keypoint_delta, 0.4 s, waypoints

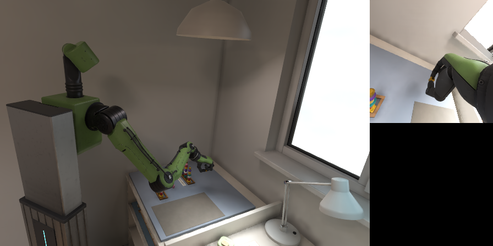R 178 712 1158, 18 98 7, 95 -20 24, 2, tips 18 33 106, 19 58 108, 6 43 66, -10 41 59. Base. Camera 1624, 2 33 94, 100 -7 0

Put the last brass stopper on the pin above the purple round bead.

R373522454482501506472506509t500503498i501496498m500500500r500500500 B500500500
